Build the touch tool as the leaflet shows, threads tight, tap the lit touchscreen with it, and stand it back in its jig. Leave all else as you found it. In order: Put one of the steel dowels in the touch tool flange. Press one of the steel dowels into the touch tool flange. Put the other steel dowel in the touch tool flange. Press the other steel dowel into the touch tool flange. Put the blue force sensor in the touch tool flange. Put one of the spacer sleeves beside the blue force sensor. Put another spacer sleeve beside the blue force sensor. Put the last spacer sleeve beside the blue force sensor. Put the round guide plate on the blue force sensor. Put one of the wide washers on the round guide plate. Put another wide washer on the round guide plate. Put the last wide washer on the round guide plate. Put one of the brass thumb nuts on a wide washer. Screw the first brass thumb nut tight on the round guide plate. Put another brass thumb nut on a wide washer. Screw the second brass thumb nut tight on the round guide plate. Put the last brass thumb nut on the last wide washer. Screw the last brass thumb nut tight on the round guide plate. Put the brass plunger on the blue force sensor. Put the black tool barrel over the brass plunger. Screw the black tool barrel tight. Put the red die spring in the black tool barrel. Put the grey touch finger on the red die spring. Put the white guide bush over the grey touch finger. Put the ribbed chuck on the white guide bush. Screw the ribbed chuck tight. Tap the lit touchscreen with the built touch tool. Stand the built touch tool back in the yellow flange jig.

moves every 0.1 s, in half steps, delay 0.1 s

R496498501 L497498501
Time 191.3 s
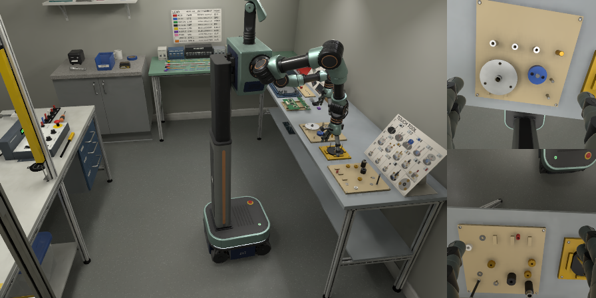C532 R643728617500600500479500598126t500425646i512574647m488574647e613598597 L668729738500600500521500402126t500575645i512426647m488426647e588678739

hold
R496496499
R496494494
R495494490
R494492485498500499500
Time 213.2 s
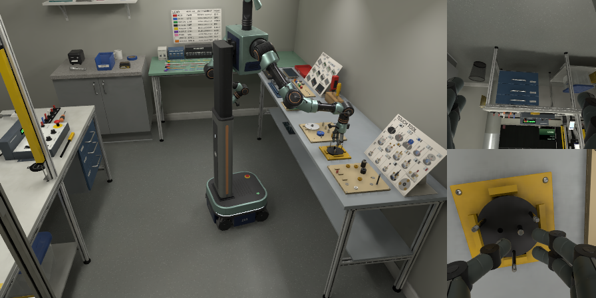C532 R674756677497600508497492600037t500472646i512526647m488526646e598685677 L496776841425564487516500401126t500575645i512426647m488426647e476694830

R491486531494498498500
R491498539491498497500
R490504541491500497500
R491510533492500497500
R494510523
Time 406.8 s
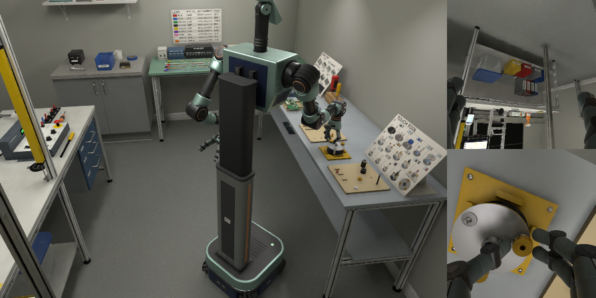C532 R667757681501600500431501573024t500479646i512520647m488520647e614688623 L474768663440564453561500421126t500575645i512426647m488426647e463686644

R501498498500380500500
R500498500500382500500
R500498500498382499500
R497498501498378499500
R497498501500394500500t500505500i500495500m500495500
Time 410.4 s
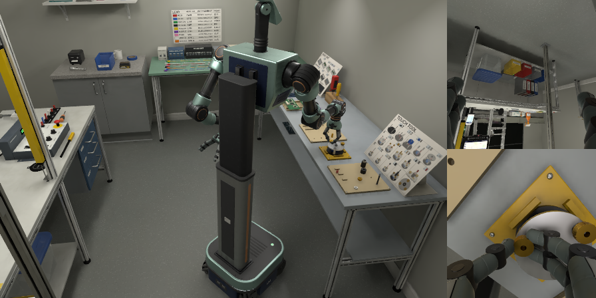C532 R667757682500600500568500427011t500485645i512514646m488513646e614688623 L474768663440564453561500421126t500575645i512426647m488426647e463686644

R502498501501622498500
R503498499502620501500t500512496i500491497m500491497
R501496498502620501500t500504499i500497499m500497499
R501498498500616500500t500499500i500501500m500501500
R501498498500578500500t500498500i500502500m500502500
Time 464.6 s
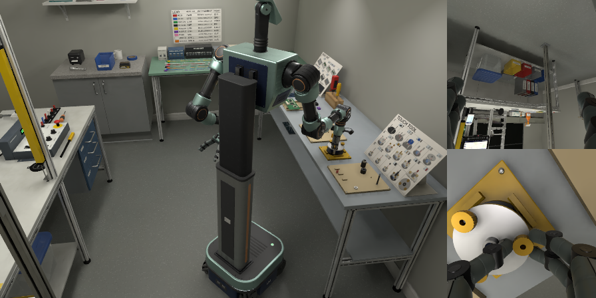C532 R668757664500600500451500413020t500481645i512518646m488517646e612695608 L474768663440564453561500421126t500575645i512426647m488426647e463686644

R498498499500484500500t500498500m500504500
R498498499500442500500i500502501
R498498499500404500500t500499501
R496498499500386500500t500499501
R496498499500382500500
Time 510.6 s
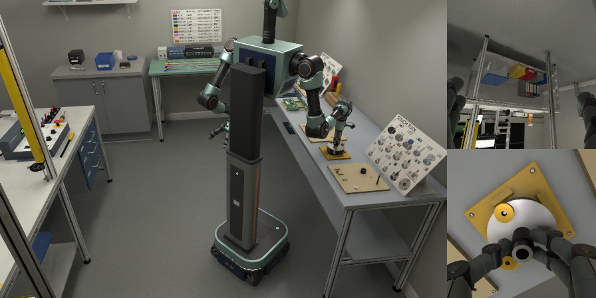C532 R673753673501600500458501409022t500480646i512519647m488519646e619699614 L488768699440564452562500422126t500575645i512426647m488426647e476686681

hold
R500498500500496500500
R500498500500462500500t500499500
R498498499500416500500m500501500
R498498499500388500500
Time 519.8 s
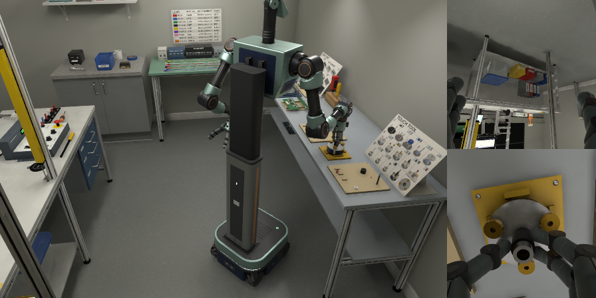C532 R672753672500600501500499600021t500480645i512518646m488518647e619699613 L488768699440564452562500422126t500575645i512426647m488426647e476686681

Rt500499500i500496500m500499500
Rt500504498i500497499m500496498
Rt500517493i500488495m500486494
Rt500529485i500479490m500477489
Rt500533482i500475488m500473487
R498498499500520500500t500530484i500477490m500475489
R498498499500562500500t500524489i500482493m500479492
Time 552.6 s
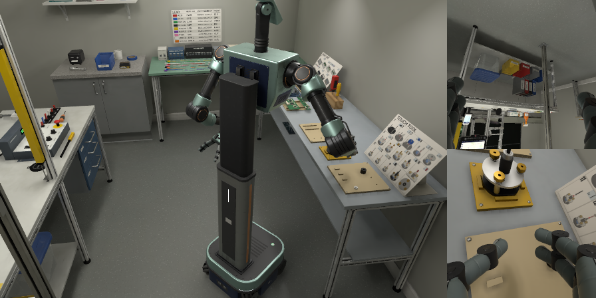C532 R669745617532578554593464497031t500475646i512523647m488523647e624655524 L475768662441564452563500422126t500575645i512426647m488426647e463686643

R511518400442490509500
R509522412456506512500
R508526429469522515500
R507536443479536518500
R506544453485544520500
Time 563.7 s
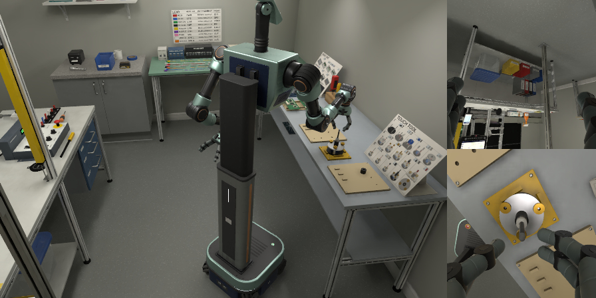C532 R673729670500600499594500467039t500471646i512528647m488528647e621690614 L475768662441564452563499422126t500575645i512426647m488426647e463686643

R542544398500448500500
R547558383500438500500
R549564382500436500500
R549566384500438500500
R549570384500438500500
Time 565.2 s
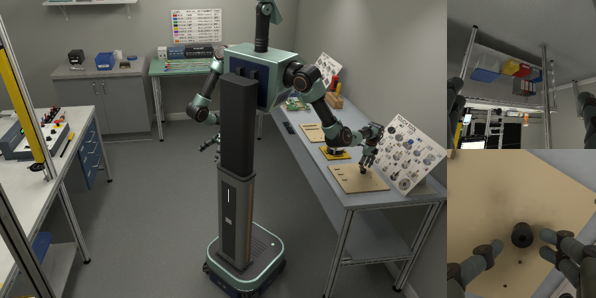C532 R696761617500600499579500561041t500471646i512528647m488528647e632688574 L475768662440564452563500422126t500575645i512426647m488426647e463686643

hold
hold
R497496503
hold
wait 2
R498514499
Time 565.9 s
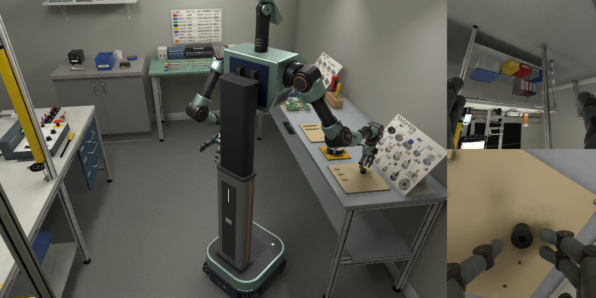C532 R696761618501600499580500561041t500471646i512528647m488528647e631688574 L475768662441564452563500422126t500575645i512426647m488426647e463686643

R499528497502500501500
R498530499
R498522499
R498512499
hold
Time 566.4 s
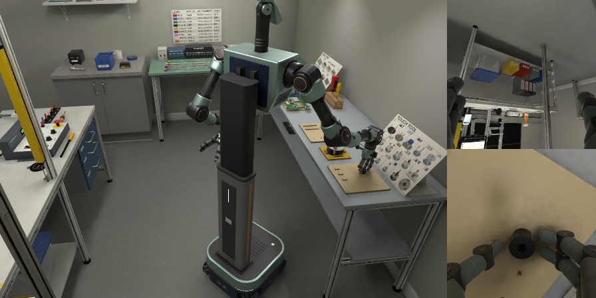C532 R696768618500600500579500561041t500471646i512528647m488528647e631688577 L475768662441564452563500422126t500575645i512426647m488426647e463686643

R498500499
Rt500505500i500496500m500495500
Ri500495500
Rt500505500i500495500m500495500
Rt500505500i500495500m500495500
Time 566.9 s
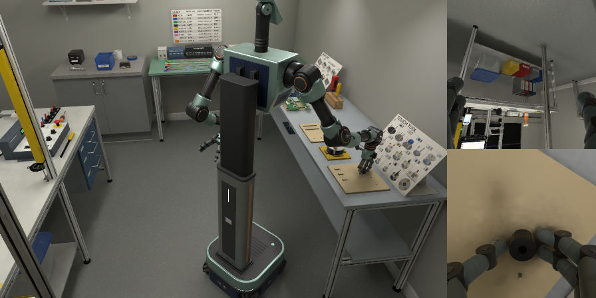C532 R696768618500600500580500561032t500475646i512524647m488524647e631688577 L475768662440564452563500422126t500575645i512426647m488426647e463686643

Rt500505500i500495500m500495500
Rt500505500i500495500m500495500
Rt500505500i500495500m500495500
Rt500503500i500495500m500494500
Rt500503499i500497499m500497499
Rt500510496i500493497m500493497
R498498499t500516493i500489495m500489495
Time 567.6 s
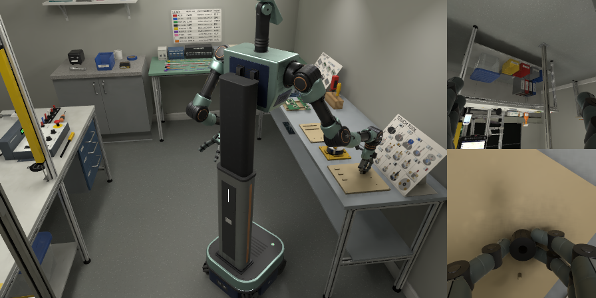C532 R696768618500600500580500561021t500480646i512518647m488518647e631688577 L475768662441564452563500422126t500575645i512426647m488426647e463686643

Rt500517493i500488496m500488496
Ri500488496m500488496
hold
hold
R497482501500496500500
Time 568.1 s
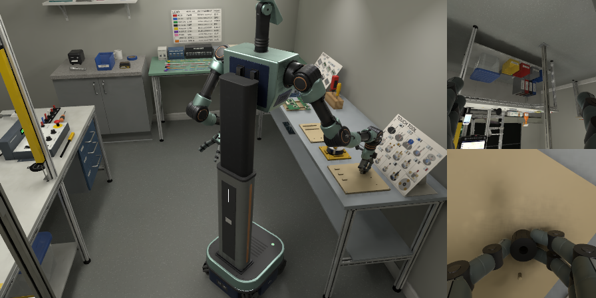C532 R696768618500600500579500561019t500482645i512518646m488518646e631688577 L475768662441564452563500422126t500575645i512426647m488426647e463686643

R495464507500488500500
R488444523500460500500
R479434542498430499500
R475434555498412499500
R472438562498404499500
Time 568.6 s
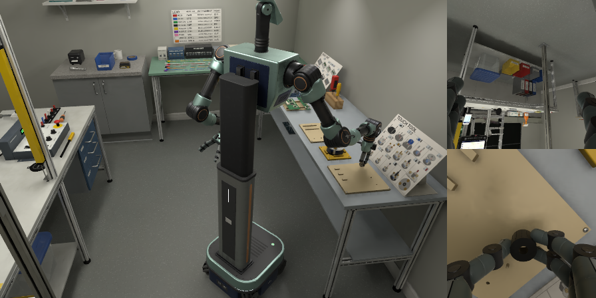C532 R693755625501600499547500588019t500482645i512518646m488518646e630689576 L475768662440564452563500422126t500575645i512426647m488426647e463686643

R471444564498402499500
R473450560498402499500
R473452560499402502500
R473454560499400502500
R473456560498400499500
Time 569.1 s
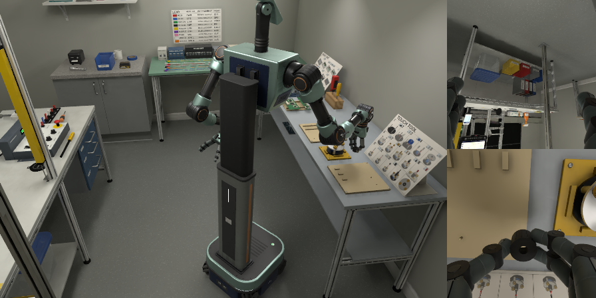C532 R686742641501600500461501592019t500482645i512518646m488518646e628691587 L475768662440564452563500422126t500575645i512426647m488426647e463686643

R473458559498402499500
R473458560498402499500
R470460562498400499500
R471464560500402500500
R473464560500400500500
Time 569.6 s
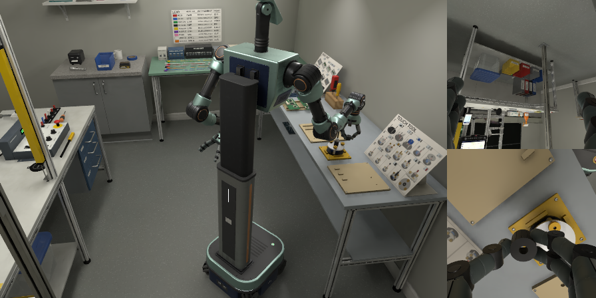C532 R679732657502600500404502529019t500482645i512518646m488518646e623692602 L475768662440564452563500422126t500575645i512426647m488426647e463686643

R473466559498402499500
R473468559498402499500
R477476549498416499500
R482482540500432500500
R486492527500454500500
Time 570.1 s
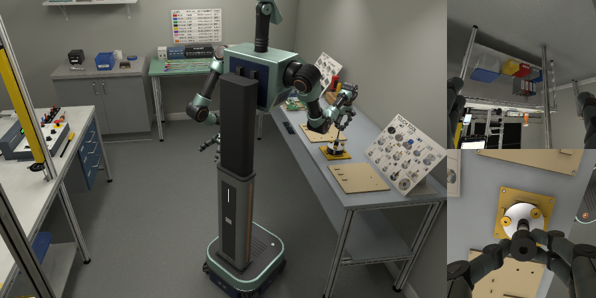C532 R673726671502600501411502454019t500482645i512518646m488518646e619690615 L475768662441564452563500422126t500575645i512426647m488426647e463686643

R491500514500472500500
R496502505500486500500
hold
hold
hold
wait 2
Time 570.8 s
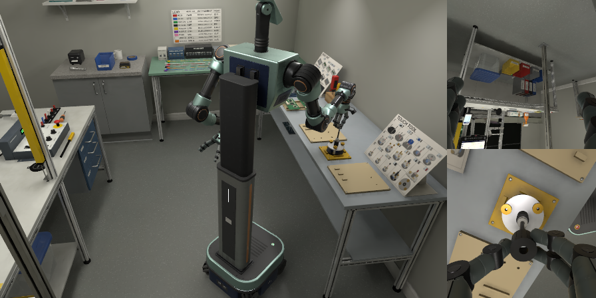C532 R672726673502600501418502443019t500482645i512518646m488518646e619690617 L475768662441564452563500422126t500575645i512426647m488426647e463686643

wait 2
R501504498499498504500
R504508499497498508500
R504506499
R501504498
R499508497
R497514497
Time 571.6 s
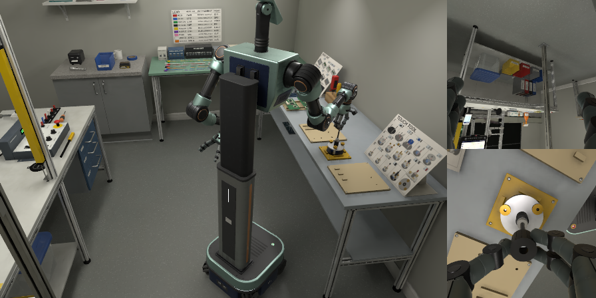C532 R673728673498600499419498442019t500482645i512518646m488518646e621689618 L475768662440564452563500422126t500575645i512426647m488426647e463686643

R498524499
R498534499
R498540499
R499542497
R499538497
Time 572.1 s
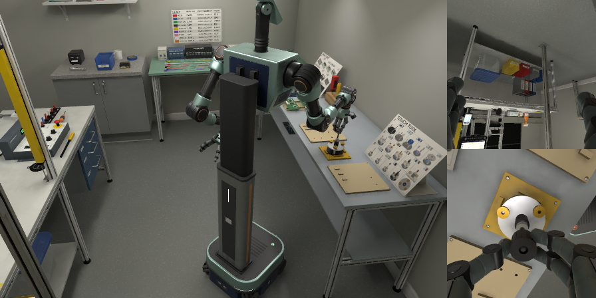C532 R673736673498600499419498442019t500482645i512518646m488518646e619690617 L475768662441564452563500422126t500575645i512426647m488426647e463686643

R499534497
R499528497
R498520499
R500512500
R498508499
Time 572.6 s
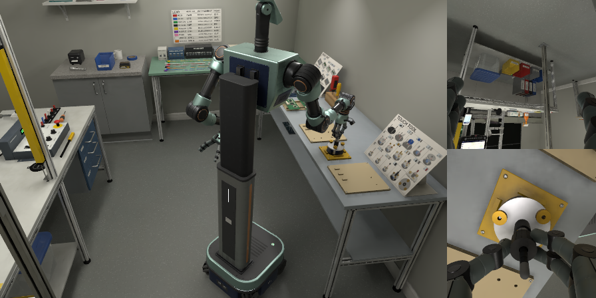C532 R673744673498600499419498442019t500482645i512518646m488518646e619690616 L475768662441564452563500422126t500575645i512426647m488426647e463686643

hold
R499500497
hold
hold
R498498499499502502500
R498500499
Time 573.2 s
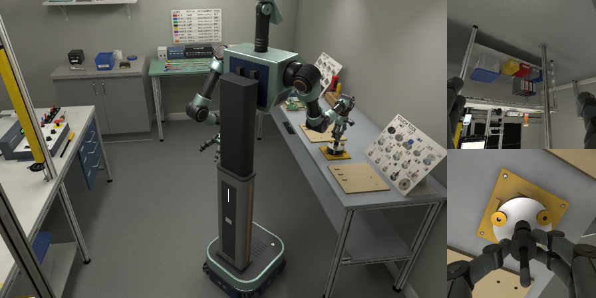C532 R673745673498600499419498442019t500482645i512518646m488518646e619690616 L475768662441564452563500422126t500575645i512426647m488426647e463686643

R498506499
R498510499
R499508497
R499504497
hold
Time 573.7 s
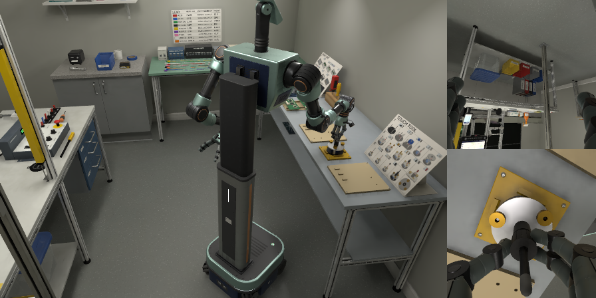C532 R673747673498600499418498443019t500482645i512518646m488518646e619690616 L475768662441565452563500422126t500575645i512426647m488426647e463686643

hold
hold
R499500497502548501500
R499500496502596501500
R499500496502616501500
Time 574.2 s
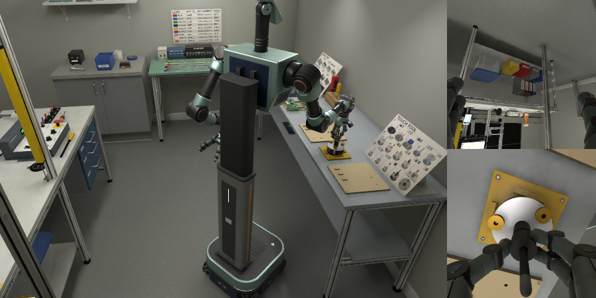C532 R673747673497600501404498471019t500482645i512518646m488518647e619690616 L475768662441564452563500422126t500575645i512426647m488426647e463686643

R499500496502620501500
R499500496502620501500
R498500495502620501500
R498500495500618500500m500487495
R497500497502620501500
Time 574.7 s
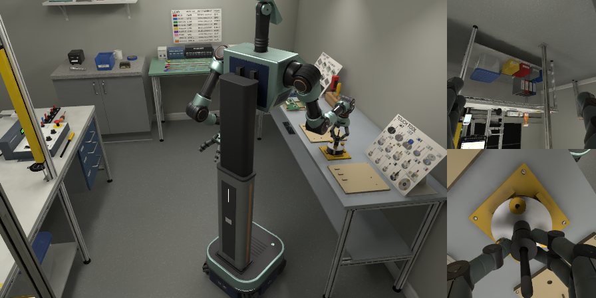C532 R673747672500600504428497569019t500482645i512518646m488518647e618692613 L475768662441564452563500422126t500575645i512426647m488426647e463686643

R497500497502622501500
R497500497502622501500
R497500497502620501500
R496500499502620501500
R496500499502622501500
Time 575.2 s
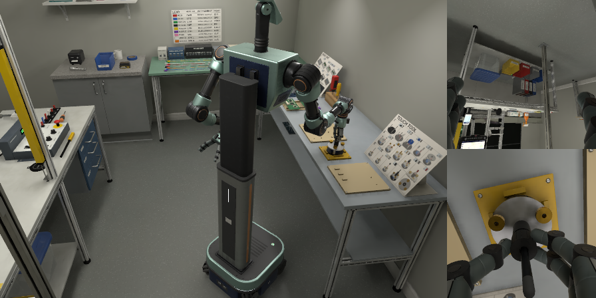C532 R672747672503600503526496596019t500482645i512518646m488518646e615693613 L475768662441564452563500422126t500575645i512426647m488426647e463686643

R496500499502618501500
R496500499502620501500
R497500501502620501500
R497500501502620501500
R497500501502622501500
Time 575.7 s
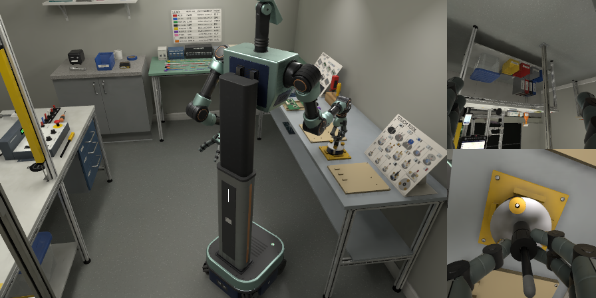C532 R672747673505600500597496524019t500482645i512518646m488518646e615692615 L475768662441564452563500422126t500575645i512426647m488426647e463686643

R497500501502620501500
R500500500502618501500
R500500500502620501500
R500500500502622501500
R500500500502618501500
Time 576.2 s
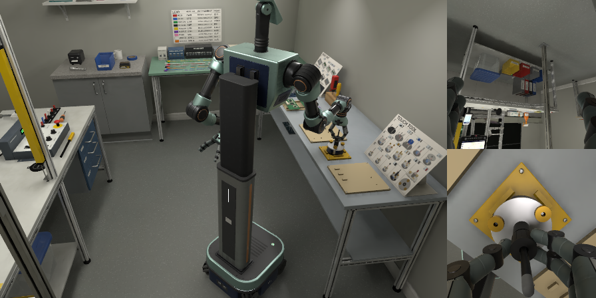C532 R672747673502600497560497420019t500482645i512518646m488518646e616691617 L475768662441564452563500422126t500575645i512426647m488426647e463686643

R500500500500620500500
R503500499500620500500t500513495i500489496m500489496
R501500498502618501500t500505499i500495499m500495499
R501500498503616499500t500499500i500501500m500501500
R501500498500584500500t500498500i500502500m500502500
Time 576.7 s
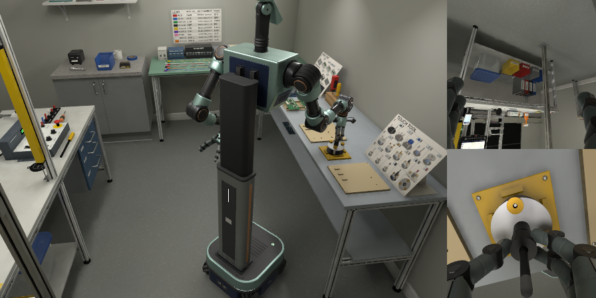C532 R673747673499600498469497405021t500481645i512519647m488519647e618690617 L475768662441564452563500422126t500575645i512426647m488426647e463686643

R501500498500540500500t500497500i500503500m500503500
Rt500497500i500504500m500503500
Rm500503500
Rt500498500i500502500
hold
R499498497500486500500t500499500m500501500
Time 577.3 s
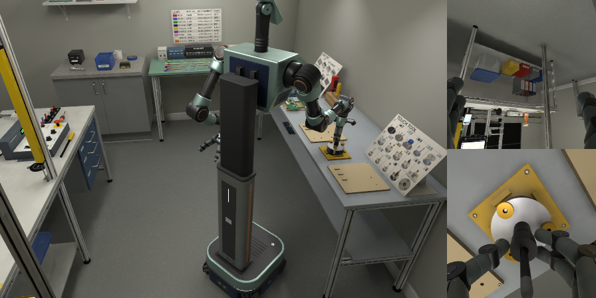C532 R673747673499600498453497412029t500477645i512523647m488523647e618690617 L475768662441564452563500422126t500575645i512426647m488426647e463686643

R498498499500444500500t500499500
R496498499500402500500
R496498499501382498500
R496498499501382498500
R496498499500382500500
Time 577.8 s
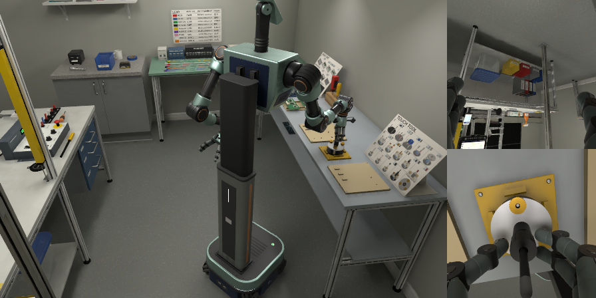C532 R672747673501600498519497402030t500476645i512523647m488523647e617691617 L475768662441564452563500422126t500575645i512426647m488426647e463686643

R497498497498380499500
R499498497498380499500
R499498497500380500500
R497498497500378500500
R498500495500378500500
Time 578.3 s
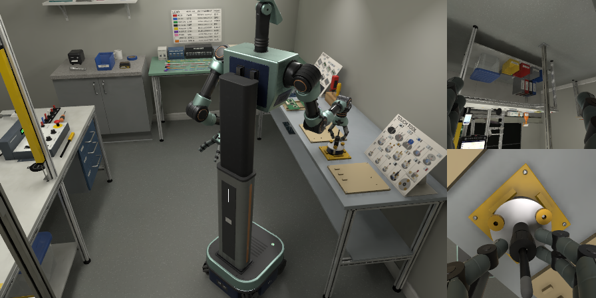C532 R672747673503600499595497468030t500476645i512523647m488523647e616692616 L475768662441564452563500422126t500575645i512426647m488426647e463686643

R498500495498380499500
R499498496498380499500
R501498498497382501500
R501498496497380501500
R501498496498382499500
